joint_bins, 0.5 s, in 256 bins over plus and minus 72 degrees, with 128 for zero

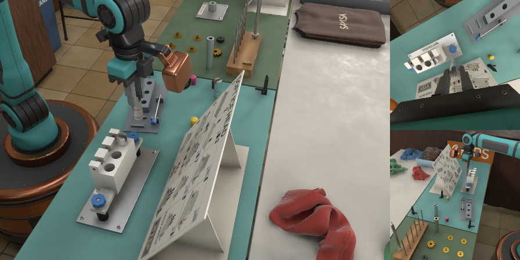R joints 16 5 88 0 87 -11, 684 -178 1023, 0 1 -100, 9 100 1, 23. Camera 1051 -754 1572, -25 67 -70, 93 36 0

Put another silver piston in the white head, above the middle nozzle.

140 131 127 128 125 100 0
